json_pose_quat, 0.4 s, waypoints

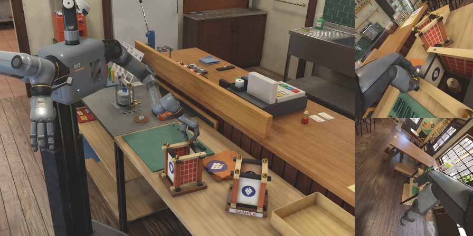R 415 -504 555, 0 0 -100, 64 -77 0, 96, tips 17 -13 122, 29 106 123, 6 107 125, -18 107 121. L 531 254 217, 2 1 -100, -93 -38 -2, 8, tips 16 -33 123, 25 -59 124, 6 -58 125, -14 -43 56. Base. Camera 1273 -1203 1149, -44 78 -45, 87 50 2
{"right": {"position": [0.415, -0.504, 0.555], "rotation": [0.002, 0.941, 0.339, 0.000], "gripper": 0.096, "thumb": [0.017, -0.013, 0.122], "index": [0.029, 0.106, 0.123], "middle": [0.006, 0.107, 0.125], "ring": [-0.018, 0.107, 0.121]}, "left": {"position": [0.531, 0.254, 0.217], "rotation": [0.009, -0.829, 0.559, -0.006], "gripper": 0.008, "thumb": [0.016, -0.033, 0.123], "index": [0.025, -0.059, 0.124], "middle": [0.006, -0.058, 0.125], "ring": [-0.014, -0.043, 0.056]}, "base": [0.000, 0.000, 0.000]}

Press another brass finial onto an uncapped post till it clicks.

{"right": {"position": [0.416, -0.503, 0.554], "rotation": [-0.001, 0.939, 0.344, -0.002]}, "left": {"position": [0.531, 0.254, 0.214], "rotation": [0.001, -0.827, 0.562, -0.001], "gripper": 0.010, "thumb": [0.016, -0.032, 0.123], "index": [0.025, -0.060, 0.124], "middle": [0.006, -0.059, 0.125], "ring": [-0.013, -0.043, 0.056]}}
